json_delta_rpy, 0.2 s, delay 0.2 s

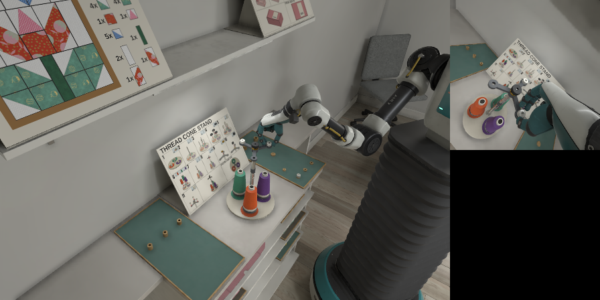R 566 -253 301, 0 -1 -100, 73 -68 1, 20, tips 15 29 124, 24 64 126, 6 64 125, -10 41 66, -22 39 60. Base. Camera 1026 529 941, -28 -75 -61, -94 34 1

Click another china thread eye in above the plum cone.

{"arm": {"grip": 0.11, "thumb": {"thumb_x": 0.0, "thumb_y": 5.1, "thumb_z": 0.0}, "index": {"index_x": 0.0, "index_y": -6.8, "index_z": 0.1}, "middle": {"middle_x": 0.0, "middle_y": -4.6, "middle_z": -0.9}}}
